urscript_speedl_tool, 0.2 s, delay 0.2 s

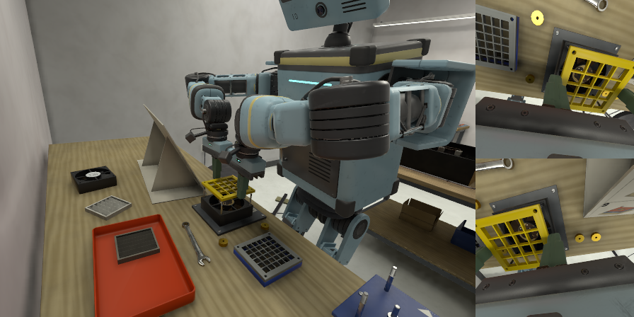R -44 325 722, 4 100 -4, -57 6 82, 0. L 36 325 609, -3 100 5, -58 -5 81, 0. Base. Camera 432, 3 34 94, 100 -8 0

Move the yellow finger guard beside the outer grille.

speedl(in_tool([0.017, -0.139, -0.006, 0.00, 0.00, 0.00]), a=5) # right
rq_move(254) # right
speedl(in_tool([0.015, -0.142, -0.023, 0.00, 0.00, 0.00]), a=5) # left
rq_move(255) # left
set_base([0.000, 0.000, 0.00])
